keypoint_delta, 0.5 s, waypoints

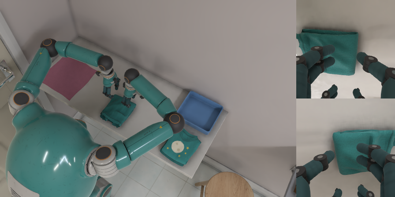R -86 1382 814, -7 100 3, -53 -1 -85, 36, tips 0 -27 146, 12 26 147, -12 26 147. L -180 1380 867, 7 100 -6, 53 1 85, 36, tips 0 27 145, 12 -26 147, -12 -26 147. Base. Camera 2280, 0 86 51, 100 -1 0

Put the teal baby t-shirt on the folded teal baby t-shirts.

R517551531487505479482490473t500500500i500500500m500500500 L520550529488506477484491471t500500500i500500500m500500500 B500500500
